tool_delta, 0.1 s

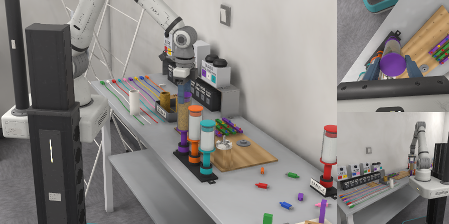R 59 687 1901, 0 100 1, 38 -1 93, 52. Base. Camera 919, 0 36 93, 100 0 0

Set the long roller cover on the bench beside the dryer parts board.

R500500490500500500497 B500500500
